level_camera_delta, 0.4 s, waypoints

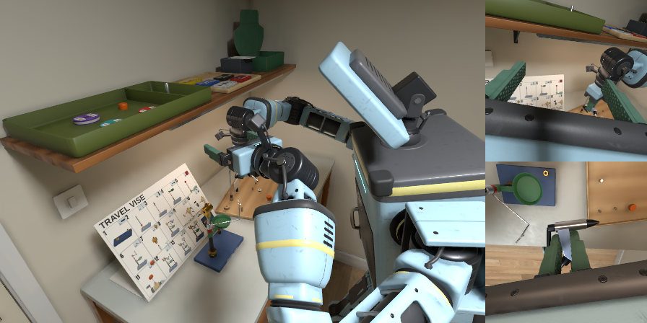R -18 485 809, -1 100 3, 21 -2 98, 14. L -37 255 566, -57 7 82, 82 -1 58, 110. Base. Camera 782, -2 48 88, 100 4 0

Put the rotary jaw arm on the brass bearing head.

R472526480505559507487 L500500500
